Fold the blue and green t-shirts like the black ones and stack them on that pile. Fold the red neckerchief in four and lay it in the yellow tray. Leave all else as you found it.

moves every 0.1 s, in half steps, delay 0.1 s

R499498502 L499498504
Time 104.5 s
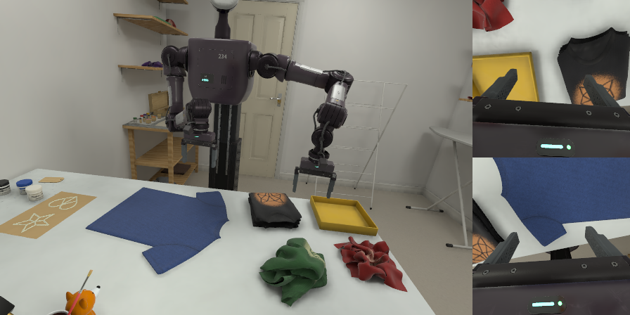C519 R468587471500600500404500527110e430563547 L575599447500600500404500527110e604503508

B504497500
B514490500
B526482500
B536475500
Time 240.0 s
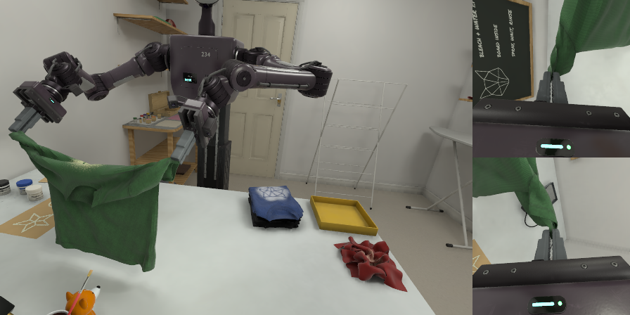C519 R364544396485558420481419445004e348526523 L469545367471558423512581557003e561500452

hold
hold
hold
hold
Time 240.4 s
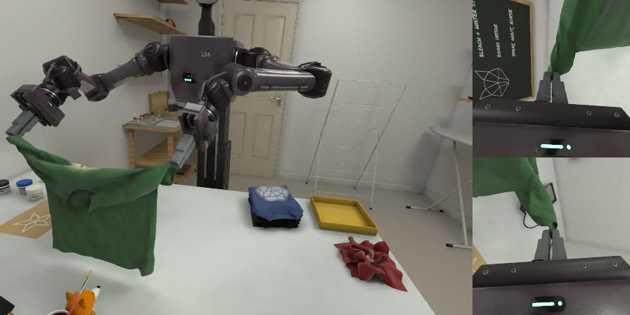C519 R363545395485557419481418445004e348527522 L470545366471557423511582556003e561501452

hold
L499498502
R500498500 L498498501
hold
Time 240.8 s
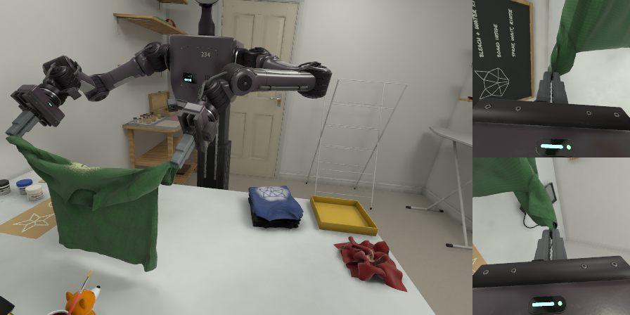C519 R363545395485557419481418445004e348527522 L469545366471557423511582557003e561501452

R501498502
hold
hold
hold
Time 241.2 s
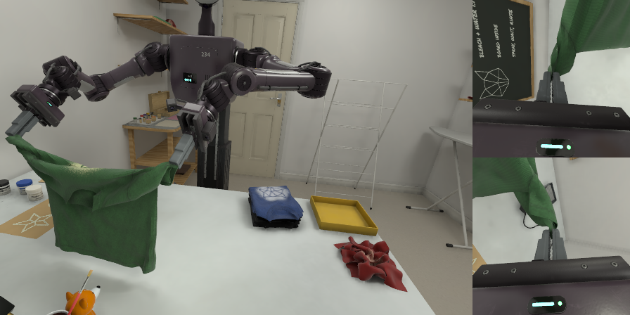C519 R363545395485557419481418446004e348527522 L469545366471557423511582556003e561501451

R501508511 L503508511502500499500
R503518519502500499500 L507518519
R506524524505500497500 L508524523504500499500
R505524526506500500500 L510526525506500500500
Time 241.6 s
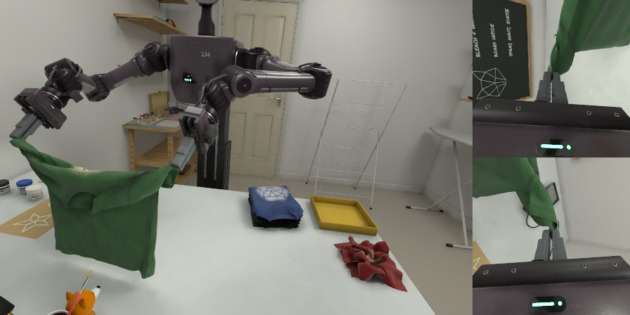C519 R364548397486558420481419444004e348527524 L470548368472559424512581558003e561501452

R507528529506500500500 L509526527507500498500
R509530529507500498500 L509530529505502497500
R508532531507500498500 L510532532507500498500
R507532535507500498500 L512532532507500498500
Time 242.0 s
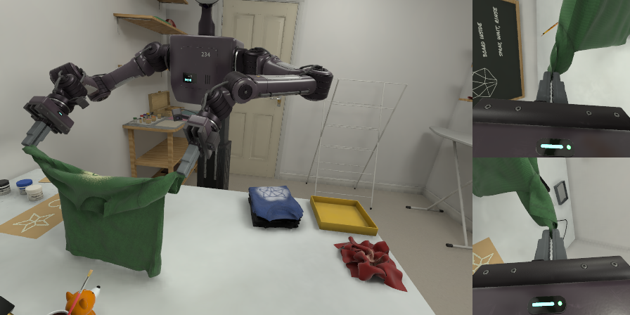C519 R365555403487563423480422440004e347528528 L472555374472563427513578562003e563503454

R508534538507500498500 L511532536507500498500
R510534540507498498500 L512536539507500498500
R509536542506500500500 L514536541507500498500
R511536542506500500500 L515536544507500498500
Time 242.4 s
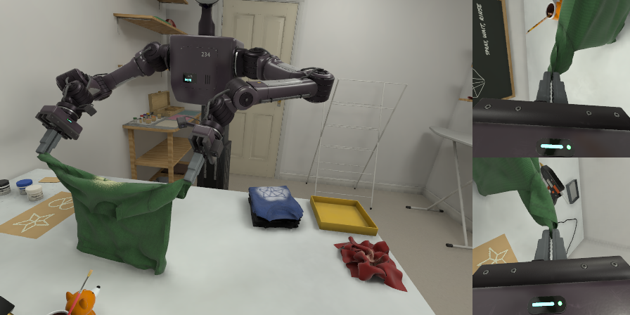C519 R367563411488567427479426436004e346527533 L474563382473567431514574566003e565504456

R513536545507500498500 L513536545
R512536547507500498500 L515538545504500499500e511502511
R511538551506500500500 L516538548507500498500
R513538551504500499500 L513536549507502498500
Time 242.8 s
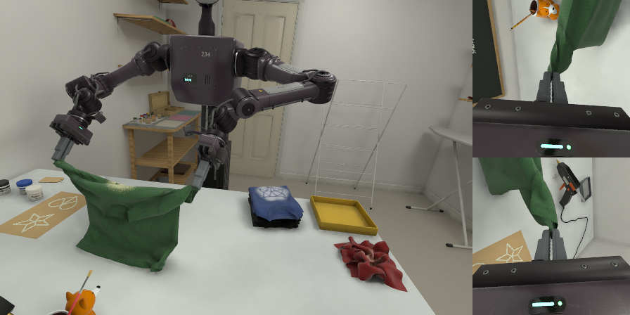C519 R369571421489571430478430432004e345526540 L477571391474570434515571569003e569505459

R513536551505500497500 L515538552506502500500
R512536553507500498500 L517536552506500500500
R514538554507498498500 L516538554507500498500
R514538554506498500500 L514538554505500497500
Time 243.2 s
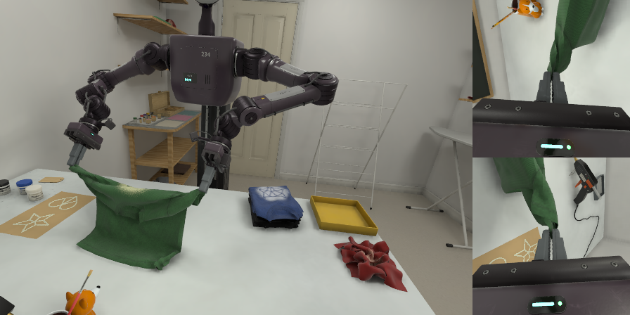C519 R373581434490574434477433429004e343522549 L481581404474574438517566573003e573507464

R514538554506500500500 L517538552505500497500
R514536554507500498500 L516538554507500498500
R514536554507500498500 L515536552506500500500
R512536553504500499500 L515536552506502500500
